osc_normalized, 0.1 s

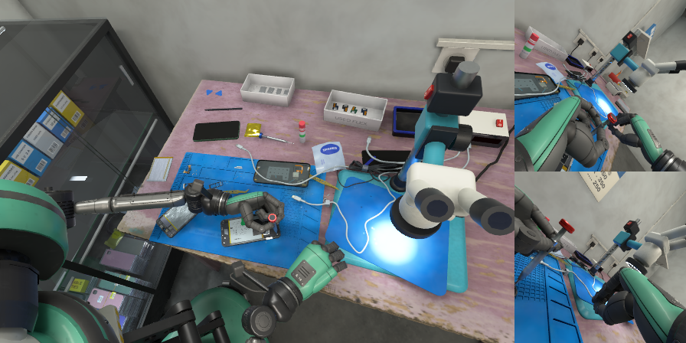R 494 46 50, 61 10 -79, 76 24 61, 0, tips 13 40 123, 22 48 125, 4 50 125, -12 51 122, -28 53 109. L 423 142 81, 20 -97 -13, -98 -21 1, 0, tips 19 -38 105, 19 -54 107, 7 -45 63, -10 -43 56, -22 -41 51. Camera 362 -77 694, 13 52 -84, 88 -45 -15

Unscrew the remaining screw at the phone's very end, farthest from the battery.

[0.000, 0.000, 0.000, 0.000, 0.000, 0.000, 1.00, 0.000, 0.000, 0.000, 0.000, 0.000, 0.000, 0.000, 0.000, 0.000, 0.000, 0.000, 0.000, 0.000, 0.000, 0.000, 0.003, 0.005, 0.000, 0.000, 0.000, 0.085, 1.00, 0.000, 0.000, 0.000, 0.000, 0.000, 0.000, 0.000, 0.000, 0.000, 0.000, 0.000, 0.000, 0.000, 0.000, 0.000]
